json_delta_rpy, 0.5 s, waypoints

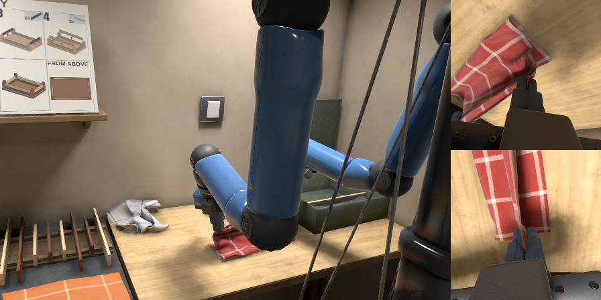R 447 -74 64, -12 13 -98, 99 10 -11, 6. L 434 135 69, 16 -29 -94, 74 67 -8, 2. Base. Camera -424 577 549, 85 -45 -26, -45 -89 5

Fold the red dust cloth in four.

{"right": {"position": {"x": 11.2, "y": 6.0, "z": 55.5}, "rotation": {"roll": 2.0, "pitch": -12.7, "yaw": -2.7}, "grip": 0.00}, "left": {"position": {"x": 9.9, "y": 9.6, "z": 57.0}, "rotation": {"roll": -7.7, "pitch": -5.3, "yaw": -11.9}, "grip": 0.00}, "base": {"forward": 0.0, "left": 0.1, "turn_left": 0.0}}
